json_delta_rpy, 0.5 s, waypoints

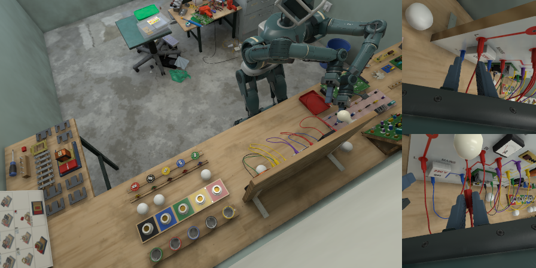R 515 -116 297, 63 -53 -57, 3 -72 69, 12. L 595 -37 166, 64 -56 -53, -2 -70 71, 25. Base. Camera 800 -893 1145, -45 17 -88, 47 88 -8

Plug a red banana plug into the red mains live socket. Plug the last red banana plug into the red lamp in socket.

{"right": {"position": {"x": 54.3, "y": 79.8, "z": -22.0}, "rotation": {"roll": -1.1, "pitch": -2.4, "yaw": -0.4}, "grip": 0.01}, "left": {"position": {"x": -64.3, "y": 61.9, "z": -22.0}, "rotation": {"roll": 0.6, "pitch": 0.4, "yaw": 1.0}}, "base": {"forward": 0.0, "left": -0.2, "turn_left": 0.0}}
